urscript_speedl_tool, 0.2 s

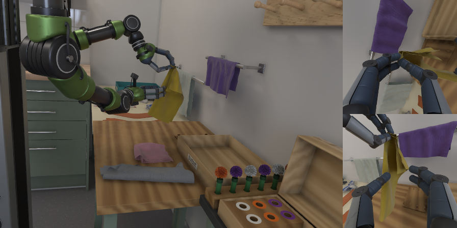R -31 222 1116, 80 -13 59, 59 0 -80, 40, tips 0 -29 146, 12 28 147, -12 28 147. L 11 127 1183, 93 36 5, -33 89 -31, 0, tips 0 5 141, 12 -7 144, -12 -7 145. Camera 455, 3 28 96, 99 -10 0

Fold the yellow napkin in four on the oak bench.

speedl(in_tool([-0.003, 0.000, 0.004, 0.00, 0.00, 0.00]), a=5) # right
rq_move(175) # right
set_thumb([0.000, 0.000, 0.000]) # right
set_index([0.000, 0.000, 0.000]) # right
set_middle([0.000, 0.000, 0.000]) # right
speedl(in_tool([0.000, 0.000, 0.000, 0.00, 0.00, 0.00]), a=5) # left
rq_move(255) # left
set_thumb([0.000, 0.000, 0.000]) # left
set_index([0.000, 0.000, 0.000]) # left
set_middle([0.000, 0.000, 0.000]) # left
